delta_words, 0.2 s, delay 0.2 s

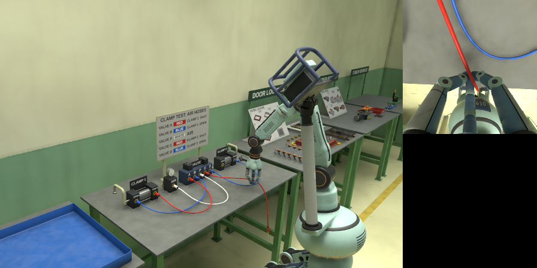R 318 876 1737, 0 100 0, 94 0 33, 0, tips 0 -6 148, 7 4 148, -6 4 148. Base. Camera 932, 1 32 95, 100 -3 0

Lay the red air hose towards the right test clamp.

R right 19 up 64 away 47 ccw 13 open 3t500513493i485491490m516490489
